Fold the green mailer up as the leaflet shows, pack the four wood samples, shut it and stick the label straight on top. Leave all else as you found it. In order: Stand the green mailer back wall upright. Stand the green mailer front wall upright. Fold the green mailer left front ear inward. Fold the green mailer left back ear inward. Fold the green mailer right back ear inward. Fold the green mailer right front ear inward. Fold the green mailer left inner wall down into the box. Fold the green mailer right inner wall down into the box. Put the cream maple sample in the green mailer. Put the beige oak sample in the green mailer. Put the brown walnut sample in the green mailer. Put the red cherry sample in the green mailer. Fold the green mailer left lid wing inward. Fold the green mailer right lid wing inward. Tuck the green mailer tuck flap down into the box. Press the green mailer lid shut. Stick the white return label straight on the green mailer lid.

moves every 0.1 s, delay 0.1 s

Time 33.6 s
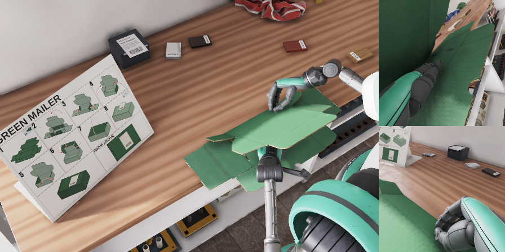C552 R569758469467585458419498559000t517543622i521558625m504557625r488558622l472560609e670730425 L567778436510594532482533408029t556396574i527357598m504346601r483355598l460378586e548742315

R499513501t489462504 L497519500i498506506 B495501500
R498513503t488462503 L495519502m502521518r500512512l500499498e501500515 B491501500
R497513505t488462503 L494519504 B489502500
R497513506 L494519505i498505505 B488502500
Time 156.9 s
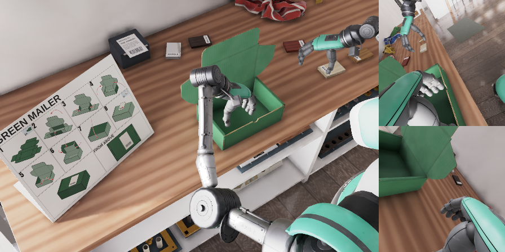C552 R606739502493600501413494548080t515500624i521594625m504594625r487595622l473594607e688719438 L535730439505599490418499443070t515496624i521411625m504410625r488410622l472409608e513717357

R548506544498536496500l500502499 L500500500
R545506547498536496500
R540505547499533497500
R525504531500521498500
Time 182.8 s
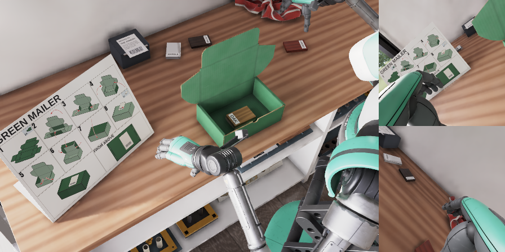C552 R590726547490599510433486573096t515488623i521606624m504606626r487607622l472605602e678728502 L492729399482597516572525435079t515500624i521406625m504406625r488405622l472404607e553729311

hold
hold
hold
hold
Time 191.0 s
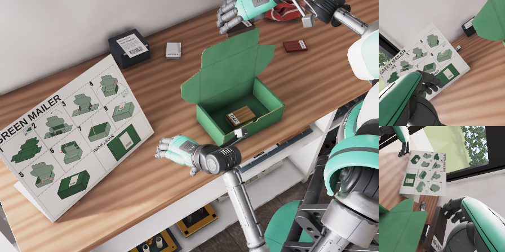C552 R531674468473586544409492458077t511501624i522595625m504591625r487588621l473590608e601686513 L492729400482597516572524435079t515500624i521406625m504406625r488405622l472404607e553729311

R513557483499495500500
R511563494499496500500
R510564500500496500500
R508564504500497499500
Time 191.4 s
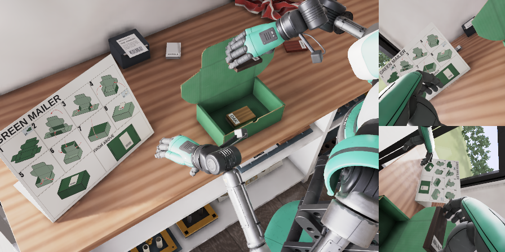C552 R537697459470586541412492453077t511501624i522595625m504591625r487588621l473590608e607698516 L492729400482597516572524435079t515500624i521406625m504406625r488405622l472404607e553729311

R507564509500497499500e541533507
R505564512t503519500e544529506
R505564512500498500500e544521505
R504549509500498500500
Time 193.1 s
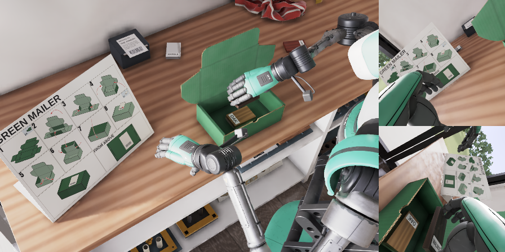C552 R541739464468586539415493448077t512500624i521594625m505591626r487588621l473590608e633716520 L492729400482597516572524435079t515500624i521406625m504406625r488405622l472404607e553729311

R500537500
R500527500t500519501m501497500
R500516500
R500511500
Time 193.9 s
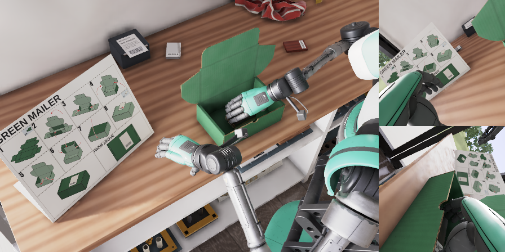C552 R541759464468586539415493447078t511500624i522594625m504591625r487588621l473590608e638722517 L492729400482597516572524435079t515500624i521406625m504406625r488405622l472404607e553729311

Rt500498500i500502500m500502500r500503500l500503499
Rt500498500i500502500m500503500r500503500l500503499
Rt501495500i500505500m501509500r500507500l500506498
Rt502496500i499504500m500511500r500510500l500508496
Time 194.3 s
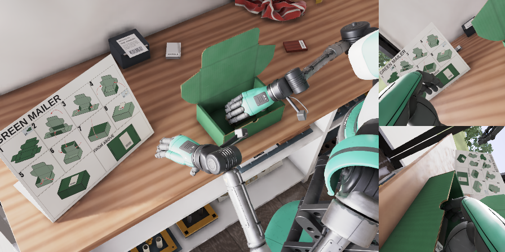C552 R541759464468586539415492447082t511497624i522598625m504592625r487591621l473593608e638722517 L492729400482597516572524435079t515500624i521406625m504406625r488405622l472404607e553729311

Rt503497500i499502500m500510500r500509500
Rm500503500
R500498500m500499500
R500492500t501500500
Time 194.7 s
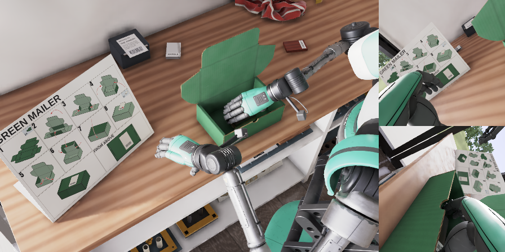C552 R541759464468586539415493448094t514493624i521601625m504603625r487601622l473598606e638722517 L492729400482597516572524435079t515500624i521406625m504406625r488405622l472404607e553729311

R500483500t501497500i500502500m500501500r500503500l499505498
R500473500
R500465499l499504498
R500459499
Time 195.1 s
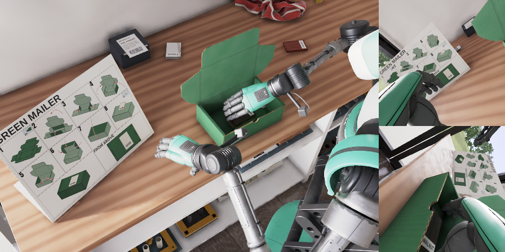C552 R541752464468586539415493448096t515491624i521604625m504603625r487603622l473601604e636720518 L492729400482597516572524435079t515500624i521406625m504406625r488405622l472404607e553729311

R500459500e487484506
R500473500
R500490500
hold
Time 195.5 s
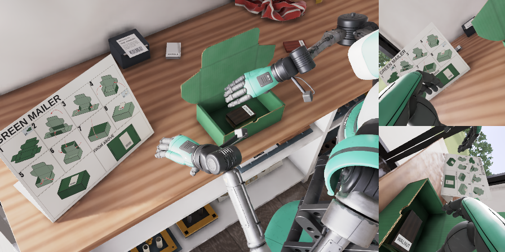C552 R541737464468586540415493448096t515490624i521604625m504603625r487604622l472603603e632715520 L492729400482597516572524435079t515500624i521406625m504406625r488405622l472404607e553729311

hold
hold
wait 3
Re501505498
Re502513494
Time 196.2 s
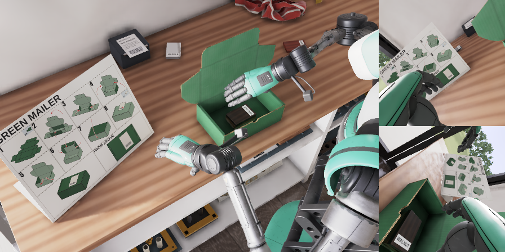C552 R541737464468586540415493448096t515490624i521603625m504603625r487604622l472603603e631715520 L492729400482597516572524435079t515500624i521406625m504406625r488405622l472404607e553729311

R500500500e502519491
Re502520490
hold
Re500507497
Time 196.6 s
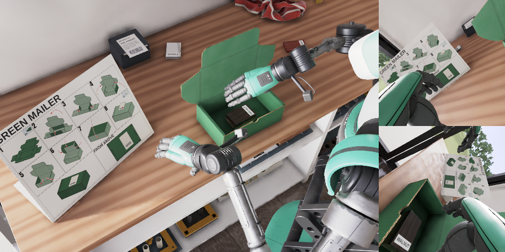C552 R541737464468586539415493447096t515490624i521603625m504603625r487604622l472603603e632722516 L492729400482597516572524435079t515500624i521406625m504406625r488405622l472404607e553729311

R500500500
hold
hold
hold
R501475506t500507500i500495500m500495500r500495500l500496502
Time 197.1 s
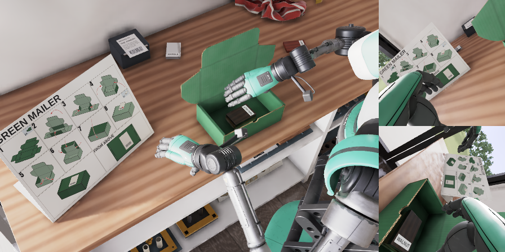C552 R541737464468586539415493447096t515490624i521603625m504603625r487604622l472603603e632724516 L492729400482597516572524435079t515500624i521406625m504406625r488405622l472404607e553729311

R501449513499501500500i500491500
R501438515499502500500t500506500i500495500m500495500r500495500
R502439515499502500500t500503500i500497500m500495500r500495500
R503440518499504500500t500507501i500498500m500497500l500497502
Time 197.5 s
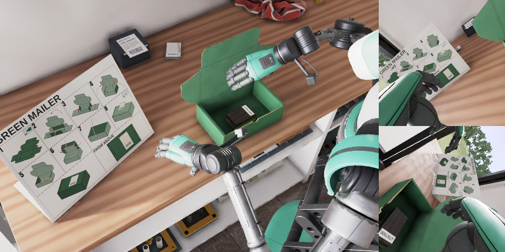C552 R541720468469587539415492449085t515497624i521596625m504598625r487599622l472599605e627717518 L492729400482597516572524435079t515500624i521406625m504406625r488405622l472404607e553729311

R505441521499505501500t500502500i500498500r500498500l500502499
R506442523498506501500m500499500r500499500l500497501
R508443525498508501500t500498500
R511446529497512501500e497467507
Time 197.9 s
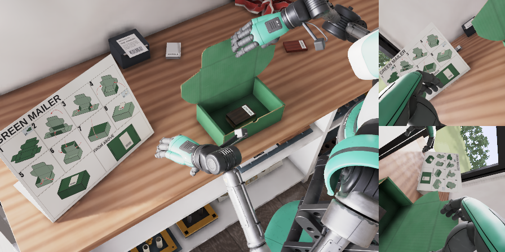C552 R543695477470587539411490455079t515501624i521594625m505595625r487596622l473597606e620707520 L492729400482597516572524435079t515500624i521406625m504406625r488405622l472404607e553729311

R515452535495515501500e513463511
R520462543494520502500e529465513
R525474548493524502500e538475512
R529490550492527503500e549484509
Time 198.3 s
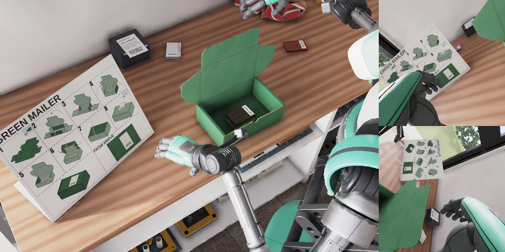C552 R549675492477589539404486476080t515499624i521594625m505595625r487595621l473592608e625692524 L492729400482597516572524435079t515500624i521406625m504406625r488405622l472404607e553729311

R531505550491529503500e554492505
R531519548491529503500
R530527546491529503500
R529533543492528502500
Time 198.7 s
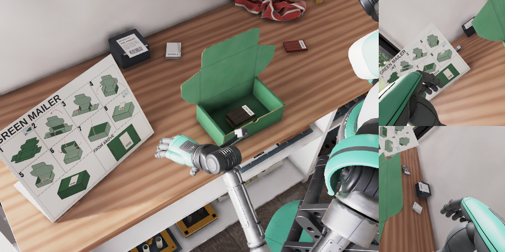C552 R563676513489593534403482519080t515499624i521594625m505595625r487595621l473592608e648688527 L492729400482597516572524435079t515500624i521406625m504406625r488405622l472404607e553729311

R529537540492527502500
R528541537493525502500
R527544534493524502500
R526545533493524503500
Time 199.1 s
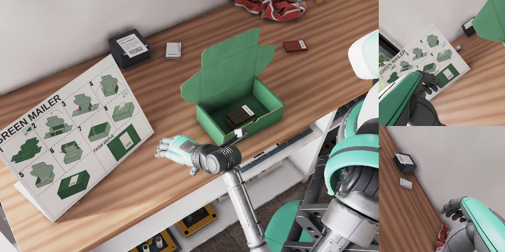C552 R575692530498597525420484557080t515499624i521594625m505595625r487595621l473592608e674680520 L492729400482597516572524435079t515500624i521406625m504406625r488405622l472404607e553729311

R525546533493524503500
R525547532493523502500
R524549531493522502500
R524550529493522502500
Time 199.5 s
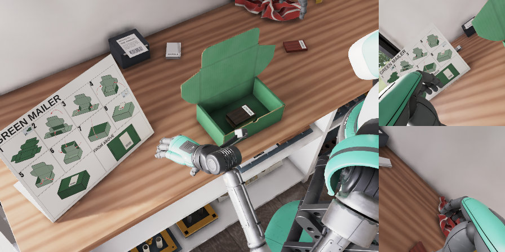C552 R586712544501599514445489583080t515499624i521594625m505595625r487595621l473592608e685670511 L492729400482597516572524435079t515500624i521406625m504406625r488405622l472404607e553729311

R524550528494522502500
R524550528494521502500
R522547527494519502500
R514530517497513501500
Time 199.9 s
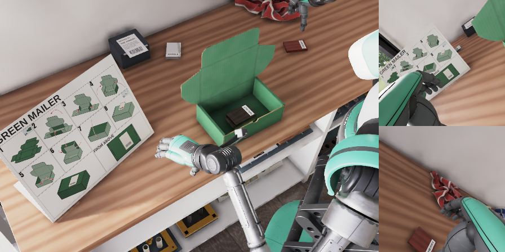C552 R597734556501600504474497597080t515499624i521594625m505595625r487595621l473592608e685670511 L492729400482597516572524435079t515500624i521406625m504406625r488405622l472404607e553729311

R505510506499505500500
hold
hold
hold
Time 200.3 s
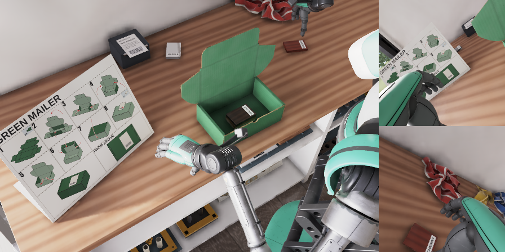C552 R600742560500600500486500599080t515499624i521594625m505595625r487595621l473592608e684671512 L492729400482597516572524435079t515500624i521406625m504406625r488405622l472404607e553729311

hold
R501517500
R502534499500501500500
R502541499
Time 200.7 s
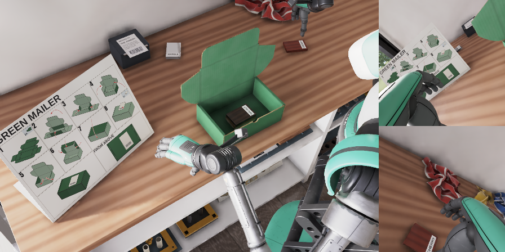C552 R600744560500600500485500599080t515499624i521594625m505595625r487595621l473592608e684671513 L492729400482597516572524435079t515500624i521406625m504406625r488405622l472404607e553729311

R502537500
R502530500
R501522499501501500500
R500518499
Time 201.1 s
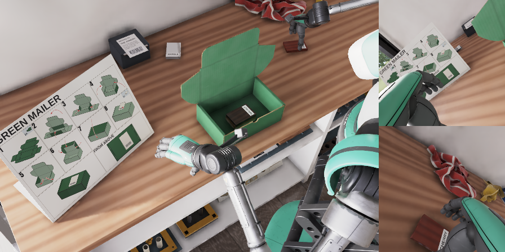C552 R601760560500600500486500599080t515499624i521594625m505595625r487595621l473592608e680675516 L492729400482597516572524435079t515500624i521406625m504406625r488405622l472404607e553729311

R500516500
R500511500
hold
hold
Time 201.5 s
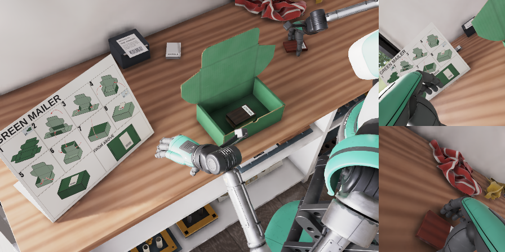C552 R601766560500600501487499599081t515499624i521594625m504595625r487595621l473592608e679678517 L492729400482597516572524435079t515500624i521406625m504406625r488405622l472404607e553729311

Rt500503500i500497500m499497500r500497500l499496501
Rt500508500i500492500m499491500r500491500l499490501
Rt500512500i500488500m500488500r500488500l499488501
R501502500500500500500t501513500i500488500m500487500r500488500
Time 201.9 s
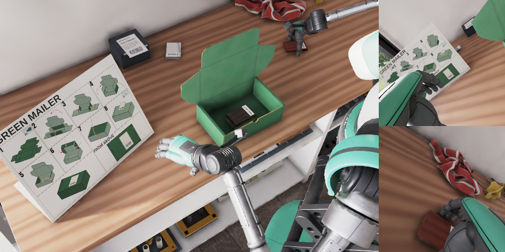C552 R601766560500600501487499599075t514500624i521589625m504591625r487589622l473584610e679678517 L492729400482597516572524435079t515500624i521406625m504406625r488405622l472404607e553729311

Rt501513500i500490500m500488500r500490500l500498499
Rt501513500i500495500m500495500r500495500l500500499
Rt500506500i500495500m500496500r500497500
Rt500508500m500499500r500495500l500497500
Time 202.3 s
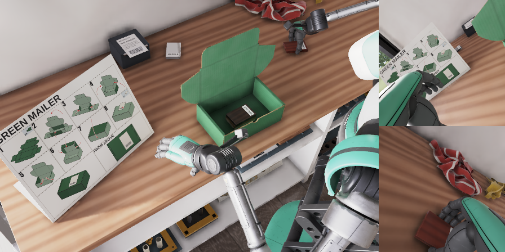C552 R601766559500600500487500599055t515509624i521579625m504579625r487578622l472579609e679678517 L492729400482597516572524435079t515500624i521406625m504406625r488405622l472404607e553729311

Rt501515499i500492499m500497499
Rt501522497i500490498m500495499r500498500
R500502500r500498500
R500493501t501523497i500490498m500494499r500497499l500497500
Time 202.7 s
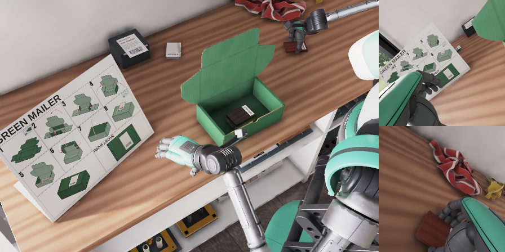C552 R601766559500600500487500599051t515511624i521577625m504577625r487577622l472576609e679678517 L492729400482597516572525435079t515500624i521406625m504406625r488405622l472404607e553729311

R500482501i500489499
R500467500e511489492
R500456499e513488490
R501452499
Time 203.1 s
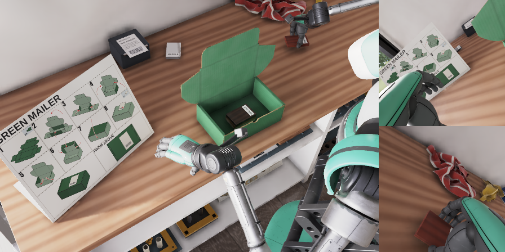C552 R601756560500600501487499599051t515512624i521577625m504577625r487577621l472574609e681675515 L492729400482597516572524435079t515500624i521406625m504406625r488405622l472404607e553729311

R501455500
R500473500
R500491500
hold
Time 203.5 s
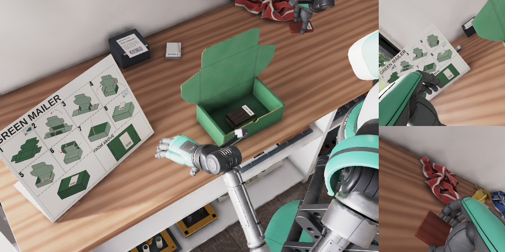C552 R601741559500600501487499599051t515511624i521577625m504577625r487577621l472574609e685671512 L492729400482597516572524435079t515500624i521406625m504406625r488405622l472404607e553729311

R500500500
hold
B496505495
B489512488
B481521479
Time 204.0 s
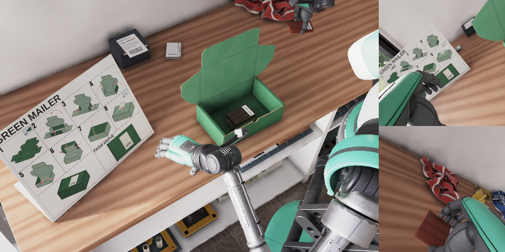C552 R602742559500600500487500599051t515511624i521577625m504577625r487577621l472574609e685671511 L492729400482597516572524434079t515500624i521406625m504406625r488405622l472404607e553729310

B475528473
B472533468
Rt499522497r501497500 B470535466
B471534467
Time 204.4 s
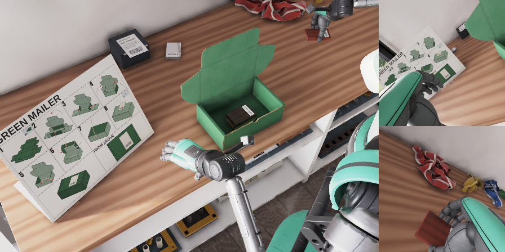C552 R618741546500600501495499600051t515511624i521577625m504577625r487577621l472574609e697671492 L496729396483597518566524429079t515500624i521406625m504406625r488405622l472404607e550729302

B475530470
B480524476
B486516484
B493507492
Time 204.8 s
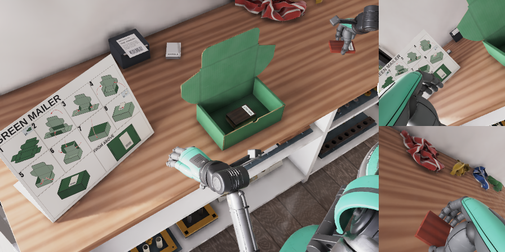C552 R635741529500600501504499600051t515512624i521577625m504577625r488577622l472574609e709671469 L500729390485597519560525424079t515500624i521406625m504406625r488405622l472404607e545729293

B496506490
B492514478
B486525462
B482531452
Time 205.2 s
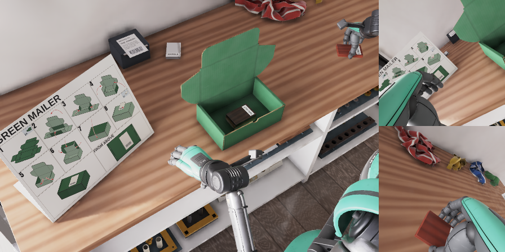C552 R641743526500600500508500600051t515512624i521577625m504577625r488577622l472574609e713671460 L501729393485597519557524421079t515500624i521406625m504406625r488405622l472404607e542729291

B481532452
R500498498 B484527460
B490517474
B498507487
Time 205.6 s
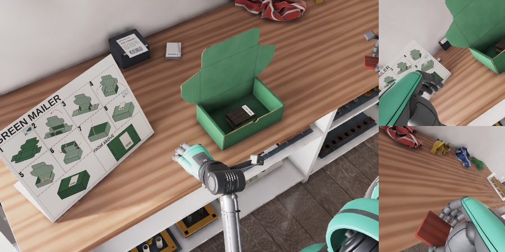C552 R660740506500600501521499598051t515512624i521577625m504577625r488577622l472574609e722671434 L503729392488597522546525415079t515500624i521406625m504406625r488405622l472404607e531729289

B504507484
B508515467
B510524451
Rt501522497i499488498 B511527448
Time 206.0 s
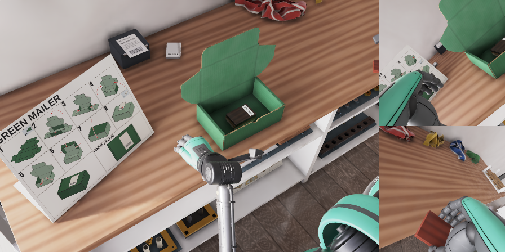C552 R668743503500600500528500596051t514512624i521577625m504577625r488577622l472574609e724671425 L504729401489597522540524411079t515500624i521406625m504406625r488405622l472404607e523729293

B510524455
B506515470
hold
hold
